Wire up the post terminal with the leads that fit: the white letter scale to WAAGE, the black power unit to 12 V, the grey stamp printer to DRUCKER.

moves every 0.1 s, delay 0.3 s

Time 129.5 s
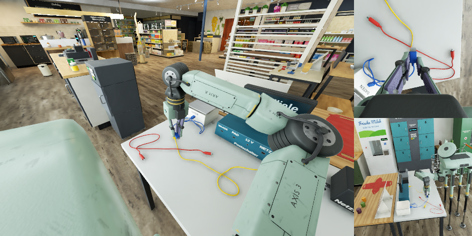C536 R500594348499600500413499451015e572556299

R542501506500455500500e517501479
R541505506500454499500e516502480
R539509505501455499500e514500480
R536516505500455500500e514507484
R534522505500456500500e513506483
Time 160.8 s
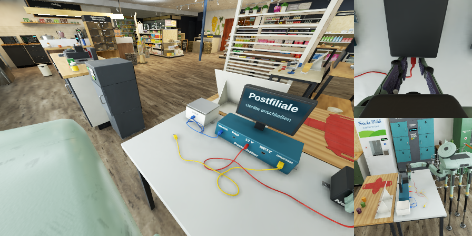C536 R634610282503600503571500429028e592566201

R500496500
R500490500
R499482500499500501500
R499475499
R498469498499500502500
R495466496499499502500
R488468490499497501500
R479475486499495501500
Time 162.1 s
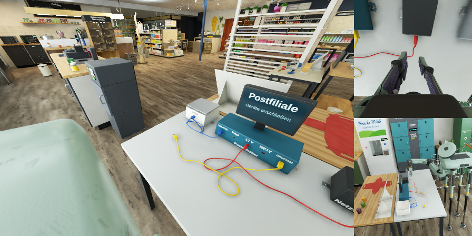C536 R626589277500600501575500434028e588556199

R446507539500487501500e508492524
R445507542500487501500
R445506541500488501500
R446506541500488501500
R446507541500487501500e508491544
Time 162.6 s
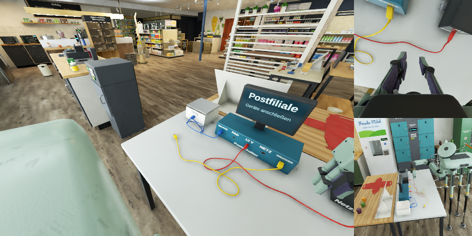C536 R599590289501600500588500453031e589554203

R446507542501487501500e505489548
R446507542501487501503e506496554
R446506541501487501500e505501558
R445506541501487501500e502505563
R446506541501488500500e496503563
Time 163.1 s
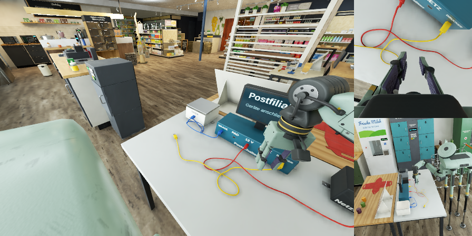C536 R572593310500600500596500473031e593549225

R447507540500488500500e490500562
R446506541500488500500e487509567
R446506541501488501500e483514567
R446507541501487501500
R447507540501487500503
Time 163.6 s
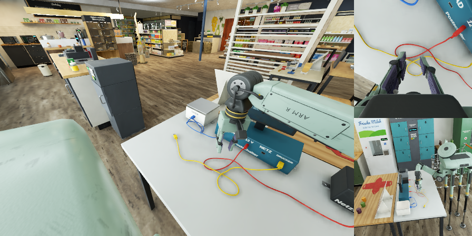C536 R544596331500600499600500496034e592549257

R448506539501488500500
R450507538501489501500
R457511534501491501500
R465514527501493500500
R476515519501496500500
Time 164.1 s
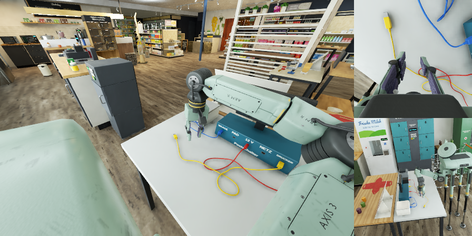C536 R516600352500600499598500518037e579552289

R484515512501498500500
R492513507
R495508504
R498504501
hold
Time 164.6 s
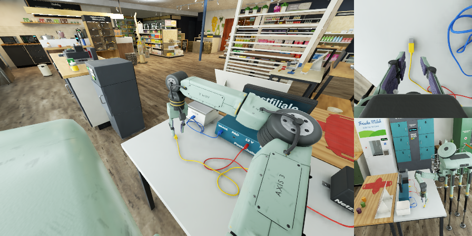C536 R500606364500600499596500528037e566556304

R501500500
hold
hold
hold
R500503502496500499494
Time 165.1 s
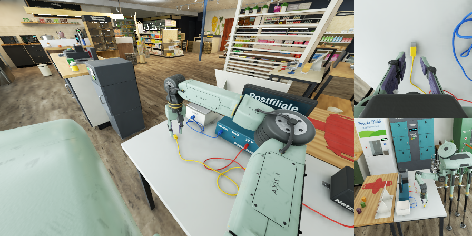C536 R498609365500600500596500528037e565557305

R500507504492500498490
R499513504490500497500
R500516502491500497500
R500516500
R501514499498500500500
R500510499
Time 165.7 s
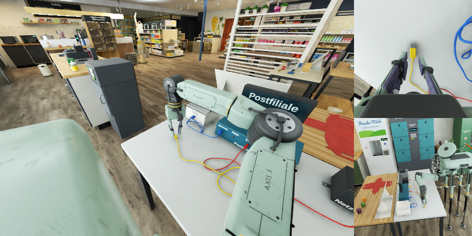C536 R498611366503600491596500528027e561559309

R500507499500500500500
hold
hold
R501500500
R501500500500500500473
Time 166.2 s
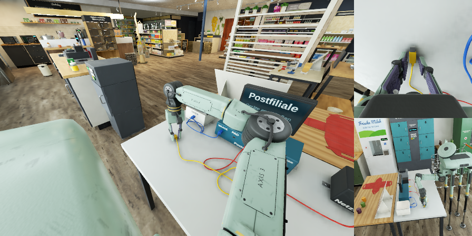C536 R498618366504599486596501528027e560562311

R500500500
hold
hold
hold
hold
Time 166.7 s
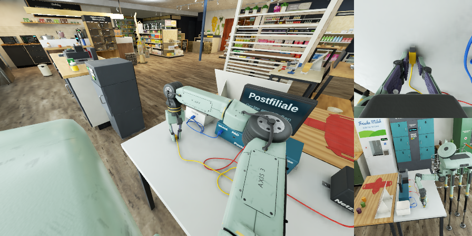C536 R498618366504599486596500528021e560562311

hold
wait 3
R500496500501500500500
R500491499502500500500
R501484495503502501500
R501478489504505501500
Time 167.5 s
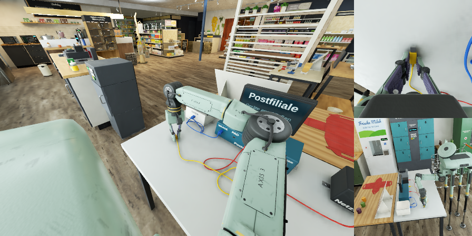C536 R498618366504599486596500528015e560562311

R502471478505510501500e515478480
R501467467504515501500e518474474
R502467455503520501500
R503468447501524500500e524486470
R507469443501527500500e525489467
